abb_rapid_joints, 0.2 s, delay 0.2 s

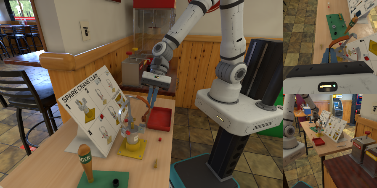R joints 0 15 125 72 32 -125, 558 110 1122, 42 50 -76, 86 -49 15, 4. Torso joints 605. Base. Camera 751 558 1423, -29 -84 -46, -95 32 1
MoveAbsJ [0.3,15.0,125.4,72.1,32.0,-124.9], vmax, fine, tool0;
g_MoveTo 4.0;
Set_torso [605.1];
Set_base [0.0,0.0,0.0];

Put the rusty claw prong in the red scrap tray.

MoveAbsJ [-4.3,15.0,121.8,32.3,29.0,-86.8], vmax, fine, tool0;
g_MoveTo 0.0;
